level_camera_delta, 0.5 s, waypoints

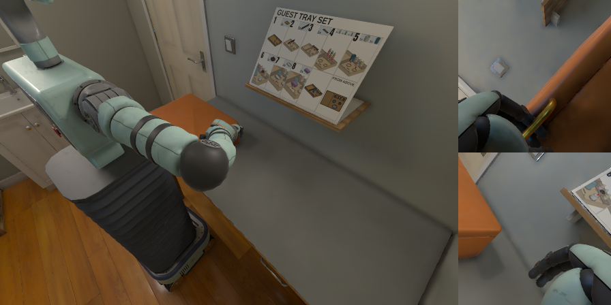R -15 583 626, 8 98 19, 42 -21 88, 50, tips 12 8 105, 18 71 106, 3 70 106. L -382 723 840, 43 81 40, -60 59 -54, 8, tips 13 -28 104, 18 -51 105, 5 -46 103. Base. Camera 836, -5 72 69, 100 7 0

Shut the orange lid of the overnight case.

R500500500500500500501t500500500i500500500m500500500 L497501499500500500528t500510500i500490500m496474502 B500500500
